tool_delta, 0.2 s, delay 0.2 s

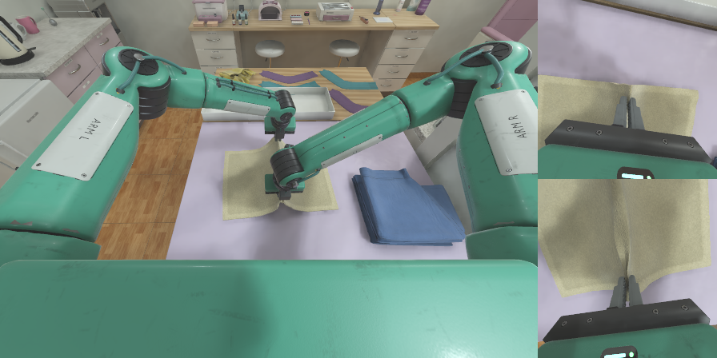R 43 564 315, -1 98 21, 100 0 4, 7. L 38 565 579, -2 95 31, 100 1 2, 4. Base. Head 0 56. Camera 1489, 0 83 55, 100 0 0

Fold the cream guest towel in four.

R504530449500500501498 L510532449500500501498 B500500500
